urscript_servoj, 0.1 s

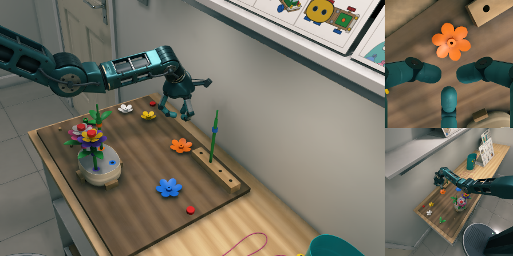R joints 9 46 51 23 -62 135, 681 -69 945, 6 -8 -100, -87 -49 -2, 20, tips 0 -18 137, 16 9 136, -16 9 137. Torso joints 756. Base. Camera 119 -850 1634, 49 62 -61, 82 -58 7
servoj([0.1611, 0.7962, 0.8977, 0.4039, -1.0903, 2.3575])
rq_move(220)
set_thumb([0.000, -0.018, 0.137])
set_index([0.016, 0.009, 0.136])
set_middle([-0.016, 0.009, 0.137])
set_torso([0.756])
set_base([0.000, 0.000, 0.0000])

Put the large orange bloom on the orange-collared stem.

servoj([0.1612, 0.7958, 0.9131, 0.4011, -1.1044, 2.3640])
rq_move(219)
set_middle([-0.016, 0.010, 0.137])
set_torso([0.732])
set_base([0.000, 0.000, -0.0001])
